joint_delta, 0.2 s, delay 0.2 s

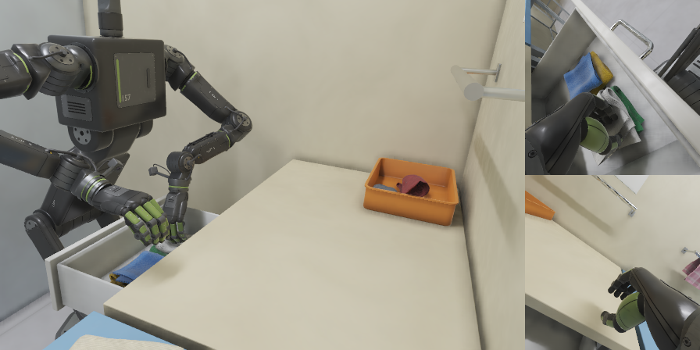R joints 44 88 -93 133 -36 -48 117, 396 -317 892, 50 7 -86, 87 0 50, 36, tips 15 21 124, 21 72 126, 4 72 125, -12 72 121, -28 75 109. L joints 50 19 -105 110 33 -63 13, 241 -21 716, 12 31 -94, -3 95 31, 26, tips 15 -27 125, 21 -67 126, 4 -67 126, -13 -67 121, -28 -69 110. Torso joints 441. Base. Camera 859 -877 1293, -35 87 -34, 92 39 5

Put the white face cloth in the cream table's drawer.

Rt500500500i500500500m500500500r500500500l500500500 L501513498506499505496499t500500500i500500499m500500499r500500500l500500500 B500500500
